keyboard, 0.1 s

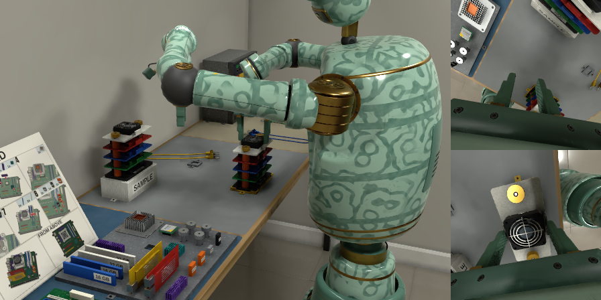R 89 550 1624, 1 100 0, 92 -1 -39, 70. L -117 455 1494, 1 100 0, 1 0 100, 36. Base. Camera 698, 0 34 94, 100 -1 0

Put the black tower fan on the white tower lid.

R> d2 r16 w3 z3
